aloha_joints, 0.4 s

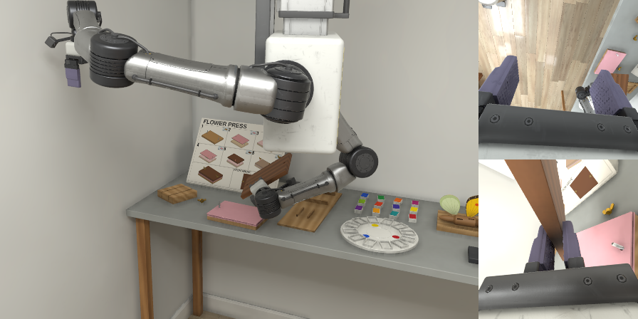R joints -43 7 -19 115 -94 -98 -21, 124 -324 155, 20 -98 -3, -62 -10 -78, 15. L joints 99 7 -79 67 -86 101 45, 595 -17 560, 4 -6 -100, -27 -96 5, 94. Torso joints 682. Base. Camera -1 1304 774, 12 -95 -30, -99 -13 1
[1.735, 0.130, -1.377, 1.169, -1.503, 1.759, 0.786, 1.00, -0.746, 0.115, -0.332, 2.013, -1.638, -1.716, -0.371, 0.16, 0.682, 0.000, 0.000, 0.000]

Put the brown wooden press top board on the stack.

[1.734, 0.130, -1.377, 1.169, -1.503, 1.758, 0.786, 1.00, -0.534, -0.015, -0.225, 1.883, -1.572, -1.676, 0.010, 0.00, 0.682, 0.000, 0.000, 0.000]
